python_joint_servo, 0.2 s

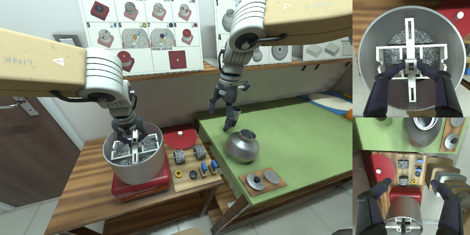R joints 140 24 -128 92 -73 41 -31, 421 -269 325, 0 0 -100, -100 -1 0, 88, tips 0 -53 146, 0 52 147. L joints 131 -6 -123 87 -57 26 -85, 452 62 256, 24 2 -97, 3 -100 -2, 17, tips 0 17 145, 0 -16 146. Torso joints 434. Base. Head -14 38. Camera 112 -22 615, 76 -19 -62, -24 -97 0
right.servo_j([2.440, 0.419, -2.240, 1.604, -1.283, 0.724, -0.542])
right.gripper.move(0.088)
right.move_thumb(0.000, -0.053, 0.146)
right.move_index(0.000, 0.052, 0.147)
left.servo_j([2.279, -0.106, -2.148, 1.521, -0.991, 0.452, -1.491])
left.gripper.move(0.017)
left.move_thumb(0.000, 0.017, 0.145)
left.move_index(0.000, -0.016, 0.146)
torso.move(0.434)
base.move(0.000, 0.000, 0.000)
head.move(-0.245, 0.663)

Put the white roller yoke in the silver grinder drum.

right.gripper.move(0.089)
left.servo_j([2.250, -0.105, -2.155, 1.535, -0.980, 0.414, -1.478])
left.gripper.move(0.002)
left.move_thumb(0.000, -0.015, 0.127)
left.move_index(0.000, 0.029, 0.115)
head.move(-0.244, 0.663)
